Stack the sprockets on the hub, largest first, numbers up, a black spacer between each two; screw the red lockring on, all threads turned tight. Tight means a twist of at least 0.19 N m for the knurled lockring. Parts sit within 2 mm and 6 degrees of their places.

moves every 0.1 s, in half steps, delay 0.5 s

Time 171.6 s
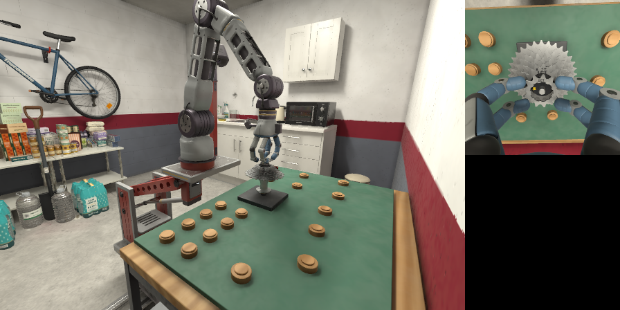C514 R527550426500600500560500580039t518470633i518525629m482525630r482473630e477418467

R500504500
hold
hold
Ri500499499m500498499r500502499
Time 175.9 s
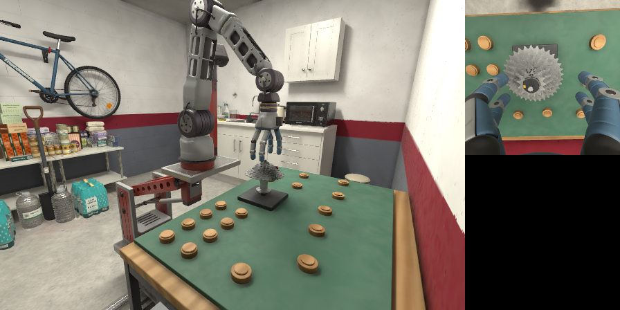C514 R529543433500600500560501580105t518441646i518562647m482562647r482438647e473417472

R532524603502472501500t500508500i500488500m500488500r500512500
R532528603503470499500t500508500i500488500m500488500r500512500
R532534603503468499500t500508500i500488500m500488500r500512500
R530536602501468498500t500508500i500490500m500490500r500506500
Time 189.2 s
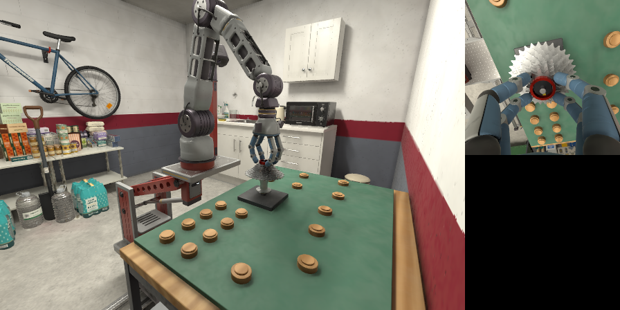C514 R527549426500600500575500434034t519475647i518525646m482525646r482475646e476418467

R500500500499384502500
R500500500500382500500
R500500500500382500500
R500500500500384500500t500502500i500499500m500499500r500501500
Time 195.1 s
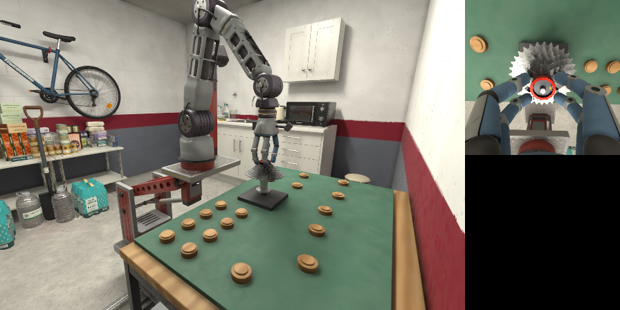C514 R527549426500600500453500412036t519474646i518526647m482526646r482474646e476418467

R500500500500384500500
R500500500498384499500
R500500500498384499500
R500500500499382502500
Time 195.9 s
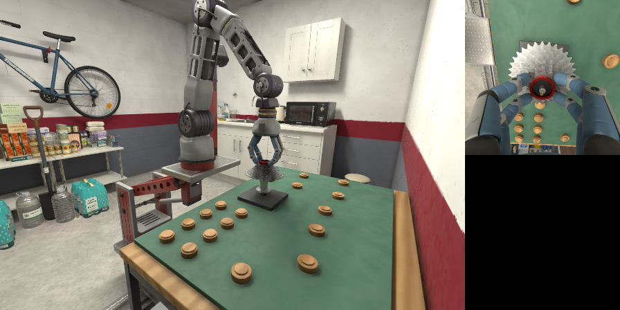C514 R527549426500600500591500459035t519474646i518526647m482526646r482474646e476418467

R500500500499384502500
R500500500498384499500t500501500i500498500m500499500r500501500
R500500500498382499500t500505500i500495500m500496500r500504500
R500500500500390500500t500508500m500492500r500508500
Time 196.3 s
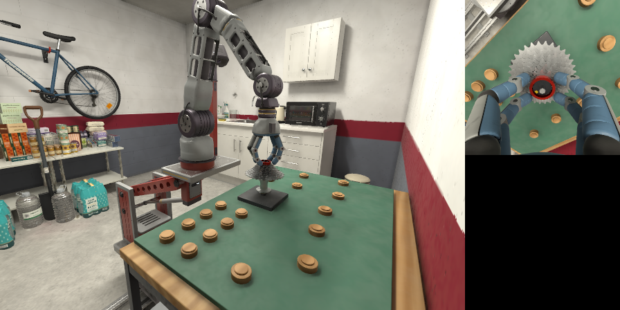C514 R527549426500600500592500539035t519474646i518526647m482526646r482474646e476418467

R500500500499428502500t500504500i500495500m500490500r500509500
R500500500500470500500t500504500i500495500m500496500r500504500
R500500500500494500500t500499500i500495500
R500500500500506500500t500502499i500497499m500498499r500503499
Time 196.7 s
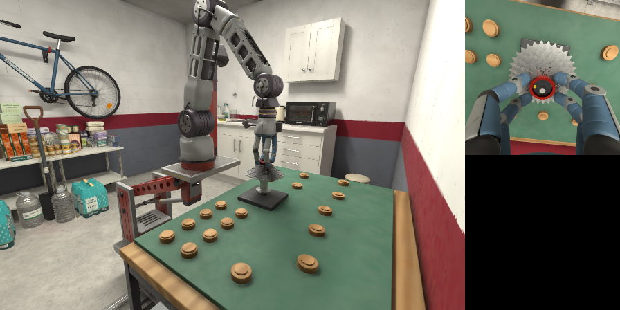C514 R527549426500600500535500594035t519474646i518525647m482526646r482474646e476418467

R500500500500544500500t500505498i500493497m500492497r500509497
R500500500500588500500t500507498i500492497m500490497r500510497
R500500500500612500500
R500498500500616500500
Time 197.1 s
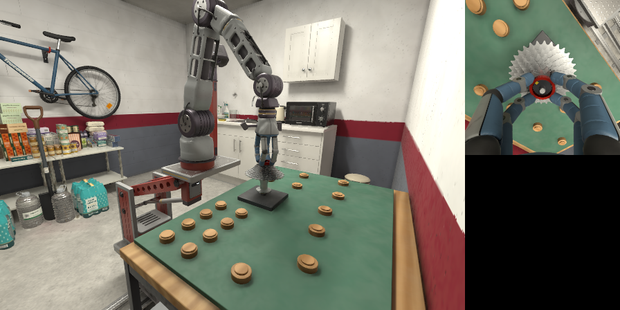C514 R527549426500600500483500599023t519481647i518520647m482519647r482481647e476418467

R500500500501618498500
R500500500501618498500
R500498500503618499500
R500498500502618501500
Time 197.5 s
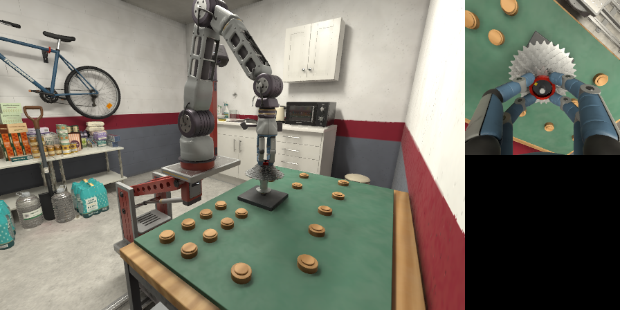C514 R527549426500600500512500599021t519482646i518518646m482518646r482482646e476418467

R500500500500618500500
R500500500500618500500
R500498500501618498500
R500498500501618498500
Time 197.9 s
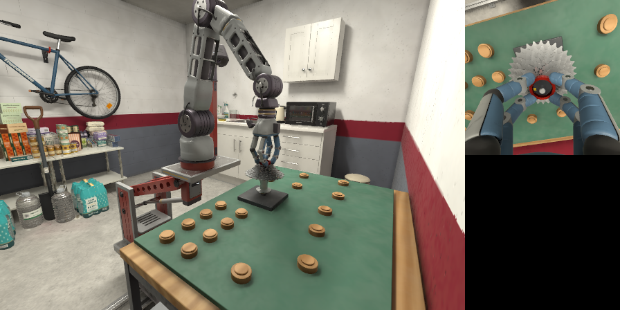C514 R527549426500600500581500559020t519482646i518518646m482518646r482482646e476418467

R500498500500618500500
R500500500502618501500
R502500501501618498500
R500498500501618498500
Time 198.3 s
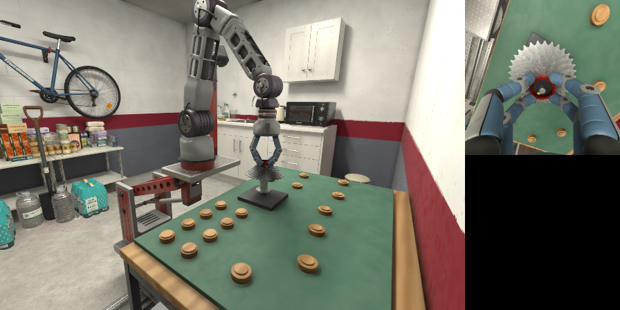C514 R527549426500600500598500481020t519482646i518518646m482518646r482482646e476418467

R500498500500618500500i500492497m500491497r500509497
R500498500500618500500t499506497i500490496m500489496r500510496
R502498501500618500500t499505498i500493497m500492497r500508497
R500498500501618498500
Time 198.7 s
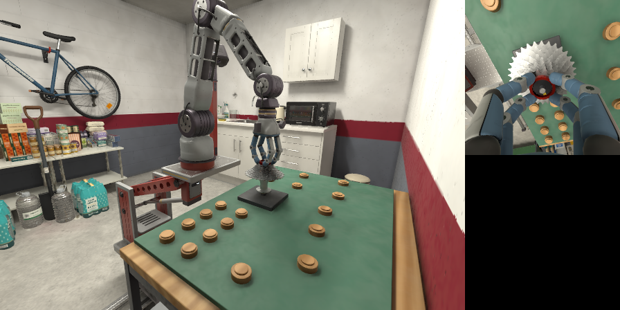C514 R527549426499600500552500415020t519482646i518518646m482518646r482482646e477418467

R500498500501618498500
R500498500500618500500t500506498i500491497m500490497r500509497
R500498500500618500500t500505499i500493498m500491498r500508498
R500498500500618500500
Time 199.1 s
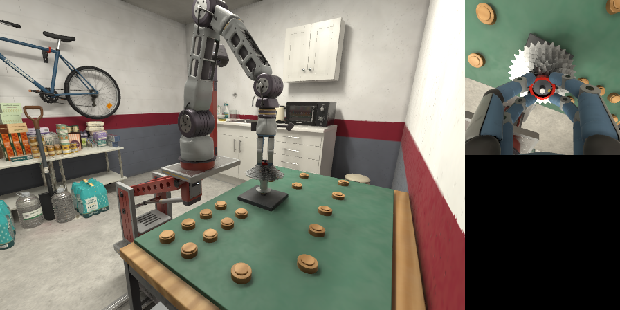C514 R527549426500600500473500404020t519482646i518518646m482518646r482482646e476418467

R500498500500618500500m500491497r500508497
R500498500500610500500t500506498i500492497r500509497
R500498500500572500500
hold
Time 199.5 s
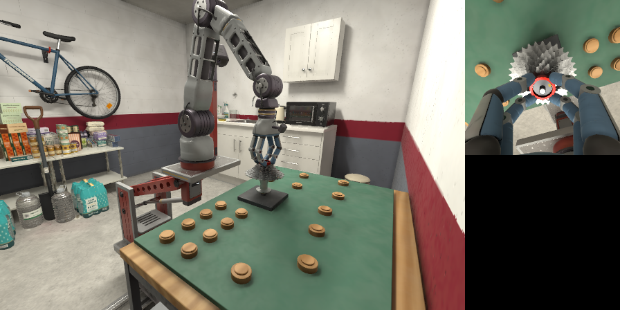C514 R527549426500600500411500455020t518482646i518518646m482518646r482483646e476418467

hold
R500498500500500500500
Rt500504499i500494498m500493498r500507498
Rt500501499i500498499m500498499r500502499
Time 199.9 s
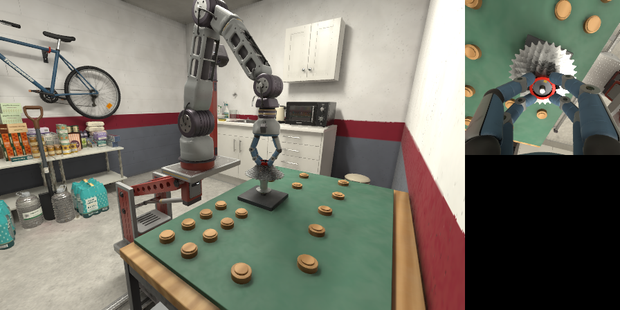C514 R527549426500600500408500540020t519482646i518518646m482517646r482482646e476418467

R500498500500498500500t500499500i500501500m500501500r500499500
hold
R500500500500492500500t500499500i500501500m500501500r500499500
R500500500500454500500t500499500i500501500m500501500r500499500
R500500500500412500500t500497500i500503500m500503500r500497500
R500500500500388500500t500494500i500506500m500506500r500494500
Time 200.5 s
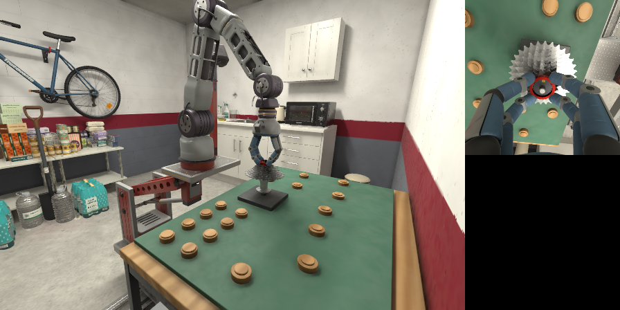C514 R527549426500600500411500545021t519481646i518519646m482518646r482482646e476418467

R500502500500384500500t499494500i500506500m500507500r500495500
R500502500500382500500t499497500i500503500m500504500
R500500500498382499500
R500500500498384499500
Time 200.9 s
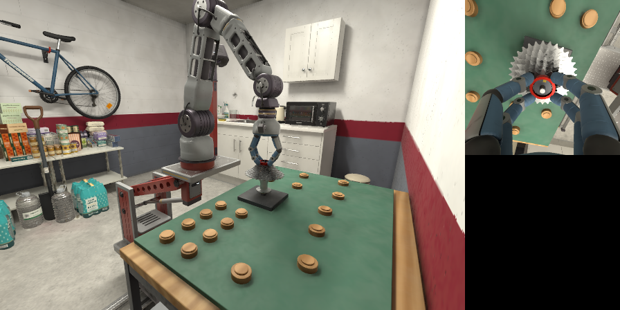C514 R527549426500600500403500525025t519480646i518521646m482520647r482480647e476418467

R498500499499384502500
R500500500499382502500
R500500500500382500500
R500500500500384500500
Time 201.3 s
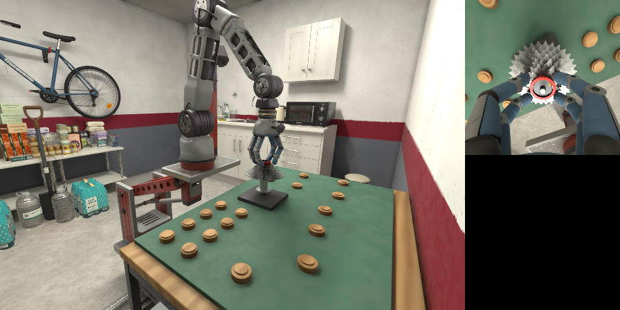C514 R527549426500600501415500447036t518474647i518526647m482526647r482475647e477418467

R500500500500384500500
R500500500500382500500
R500500500500382500500
R500500500500384500500
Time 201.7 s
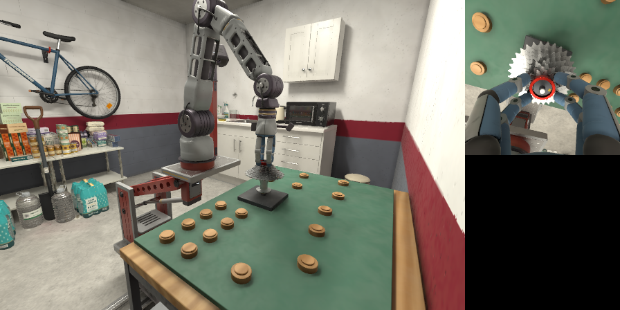C514 R527549426500600500482500402036t518474647i518526647m482526647r482475647e477418467

R500500500498384499500
R500500500498384499500
R500500500499382502500
R500500500499382502500
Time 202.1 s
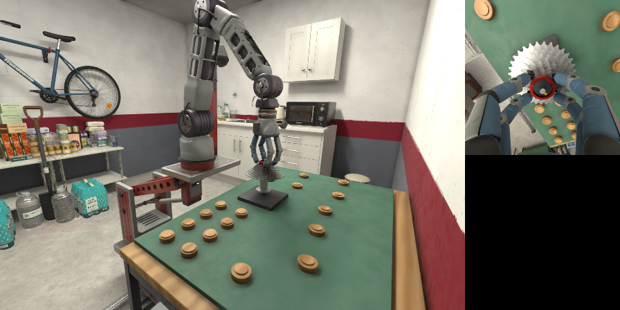C514 R527549426500600500559500419036t518474647i518526647m482526647r482475647e476418467

R500500500500382500500
R499500502500384500500
R500500500500384500500
R500500500499384502500
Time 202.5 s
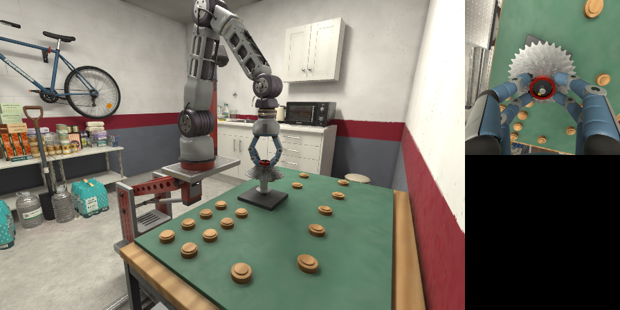C514 R527549426500600500599500488036t518474647i518526647m482526647r482475647e476418467

R500500500498382499500t500502500i500498500m500498500r500502500
R500500500498382499500t500505500i500495500m500495500r500505500
R500500500500390500500t500505500i500492500m500491500r500505500
R500500500499428502500t500505500i500495500m500495500r500505500
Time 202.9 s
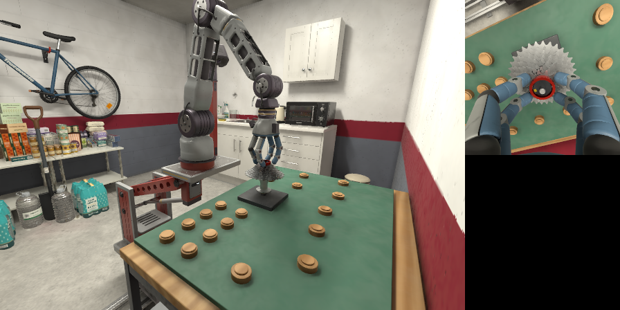C514 R527549426500600500576500564036t518474647i518526647m482526647r482475647e476418467

R500500500500470500500t500505500i500495500m500495500r500505500
R500500500500494500500t501500500i500498500m500499500r500503500
R500500500500506500500t500503499i500495498m500494498r500506498
R500500500500544500500t500506497i500489496m500488496r500510496
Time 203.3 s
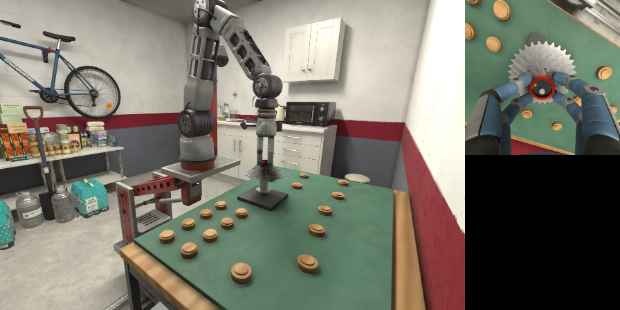C514 R527549426500600500505500600030t518478646i518523647m482523647r482477647e476418467

R500500500500588500500t500508497i500489496r500511496
R500500500500612500500t500505498i500493498m500491497r500508497
R500498500500618500500i500493498
R500498500501618498500
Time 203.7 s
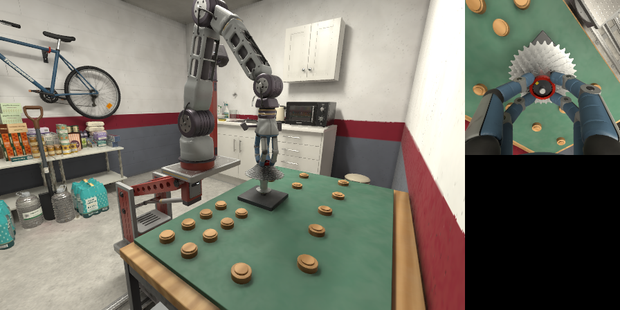C514 R527549426500600500483500598023t519480647i518519647m482519647r482480647e476418467

R500498500501618498500
R500498500502618501500
R500500500502618501500
R500500500500618500500
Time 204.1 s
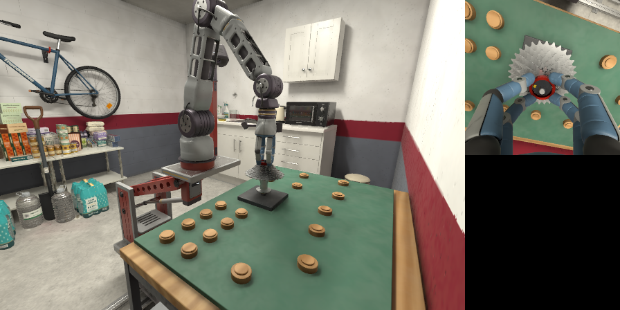C514 R527549426500600500541500591020t519482646i518517646m482517646r482482646e477418467

R497498501500618500500
R499498502501618498500
R500498500501618498500t499505498i500491497m500490496r500509497
R500498500500618500500t499506498i500490496m500489496r500510496
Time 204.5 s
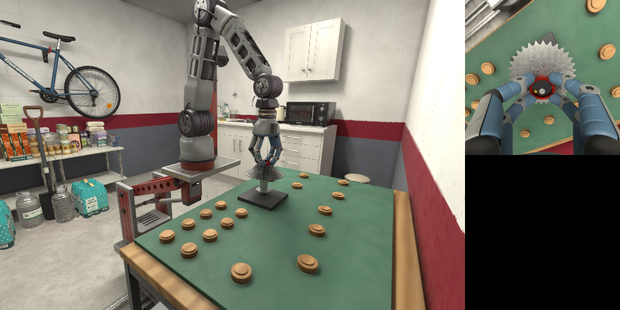C514 R527549426500600500595500531020t519482646i518517646m482517646r482482646e477418467

R500498500502618501500t500507498i500488496m500487495r500511496
R499498502501618498500t500504499i500493498m500492498r500507498
R499498502501618498500t500505499m500491497r500508498
R499498502500618500500m501492497r501507497
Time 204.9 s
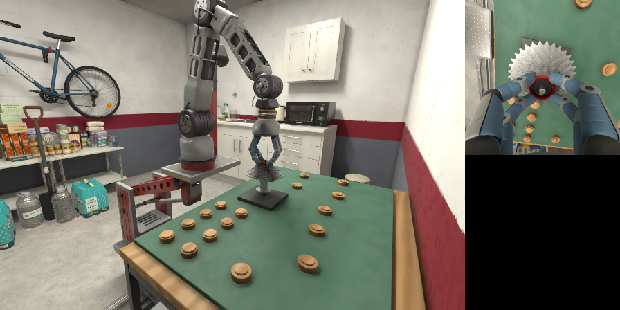C514 R527549426500600500588500452020t519482646i518518646m482518646r482482646e477418467

R500500500502616501500i501491496m501489496r501508497
R500498500500616500500i501492497m501491497r501507498
R500498500500618500500t499505498i501491496m501490496r501508497
R500498500500618500500t499504498i501493497m501492497r501507497
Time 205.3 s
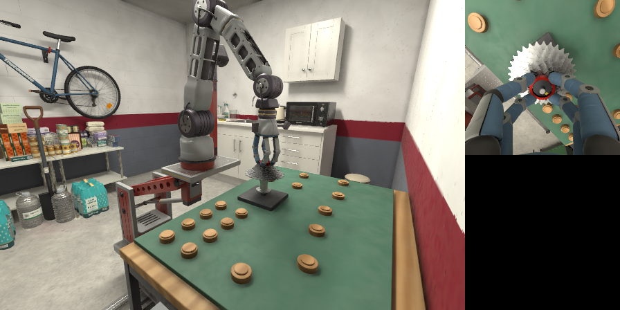C514 R527549426500600500524500403020t519482646i518518646m482518646r482482646e477418467

R500498500501618498500t499505498i501492497m501491497r501508497
R500498500501618498500t500505498i501492497m501491497r501508497
R502498501500618500500i501493498m501492497r501507498
R502498501500618500500
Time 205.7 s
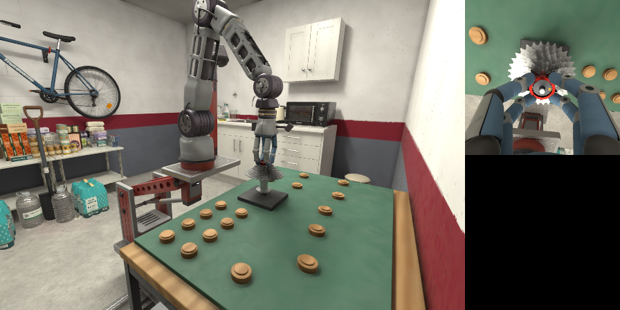C514 R527549426500600500446500416019t519482646i518517646m482517646r482482646e477418467

R500498500500610500500
R500498500501572498500i501491497m501490497r501508497
R500498500500530500500t499506498i501491497m501489497r501509497
R500498500500506500500t499504498i501493497m501492497r501507497
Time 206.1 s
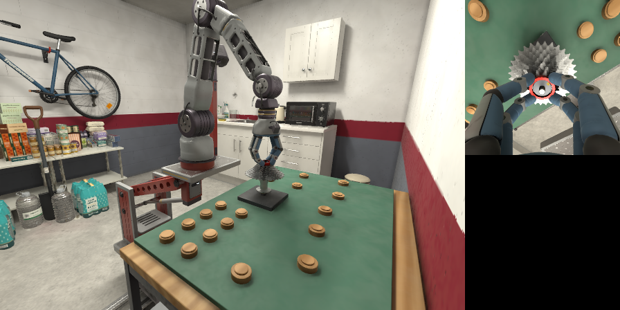C514 R527549426500600500401500483020t518482646i518517646m482517646r482482646e476418467

Rt499505498i501493497m501491497r501508497
Rt500504499i501494498m501493498r501507498
Rt500502500i500498500m500498500r500502500
Rt501500500i500501500m500501500r500499500
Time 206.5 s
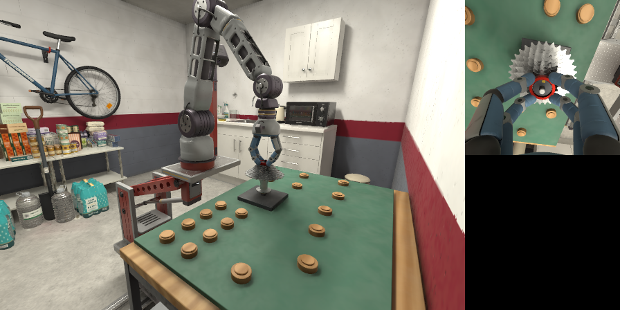C514 R527549426500600500410500544019t519482646i518517646m482517646r482482646e476418467

R500498500500498500500t500499500
R500500500500490500500i500501500m500501500r500499500
R500500500500454500500t499499500r500499500
R500500500500414500500t500497500i500503500m500503500r500497500
R500502500500392500500t500494500i500506500m500507500r500495500
R500502500500388500500t500493500i500507500m500508500
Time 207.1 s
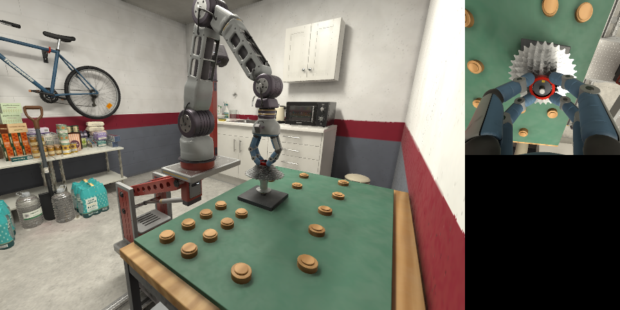C514 R527549426500600500410500544021t519481646i518518646m482518647r482481647e476418467

R500502500498386499500t500497500i500505500m500505500
R500502500498386499500m500504500r500498500
R499500502499386502500m500501500
R500500500499386502500i500499500m500499500
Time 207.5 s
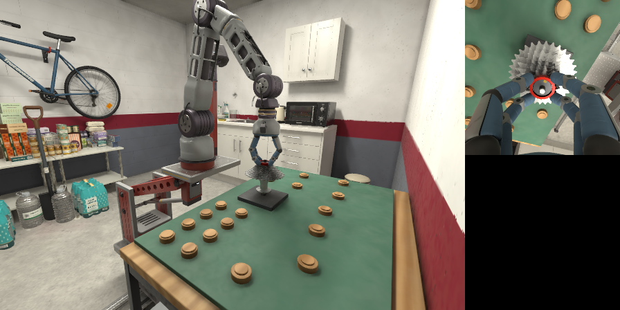C514 R527549426500600500400500506027t519478646i518521647m482521647r482478647e477418467

R500500500500386500500
R500500500500388500500
R500500500500388500500
R500500500500386500500
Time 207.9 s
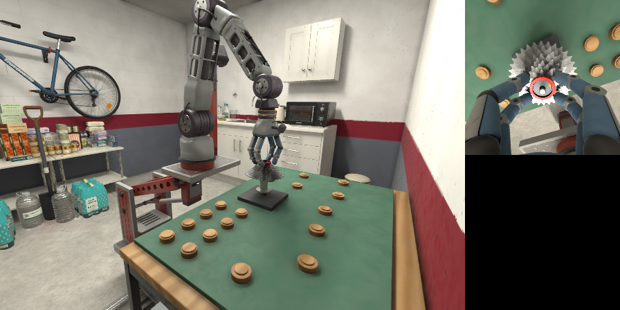C514 R527549426500600500420500441037t519474646i518526647m482527647r482475647e477418467

R500500500500386500500
R500500500500386500500
R500500500498386499500
R500500500498386499500
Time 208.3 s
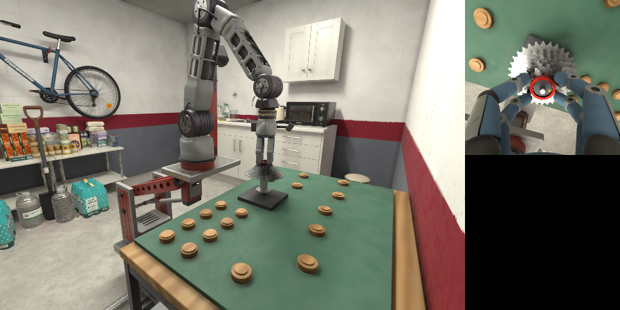C514 R527549426500600500486500401036t519474646i518526647m482526647r482474647e477418467

R500500500500386500500
R500500500499388502500
R500500500499388502500
R500500500500386500500
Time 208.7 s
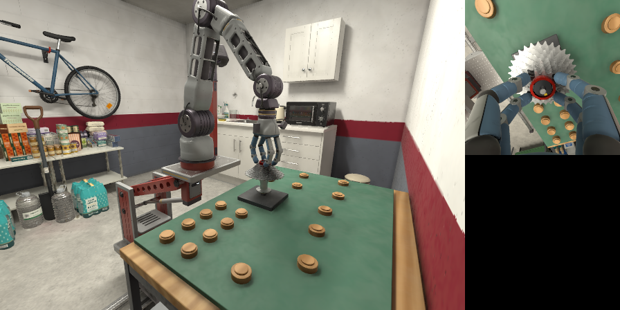C514 R527549426500600500561500421036t519474646i518526647m482526647r482474647e477418467

R500500500500386500500
R500500500500386500500t500501500i500498500m500498500r500502500
R500500500497386501500t500505500i500495500m500495500r500505500
R500500500500394500500t500508500i500492500r500509500
